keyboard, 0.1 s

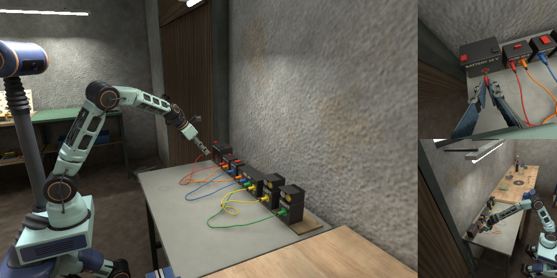R -33 460 1239, 54 81 23, 40 0 -92, 11. Base. Camera 559, -1 30 95, 100 3 0

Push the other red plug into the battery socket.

> d1 x11
